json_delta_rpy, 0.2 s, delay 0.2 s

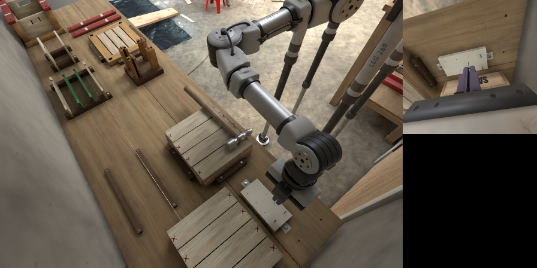R 695 281 83, 13 0 -99, -1 100 0, 2. Base. Camera 932 329 686, -27 -47 -84, -81 59 -7

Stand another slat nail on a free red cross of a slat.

{"arm": {"position": {"x": -6.2, "y": -35.2, "z": 16.0}, "rotation": {"roll": 0.1, "pitch": 0.5, "yaw": 0.0}, "grip": 0.00}}
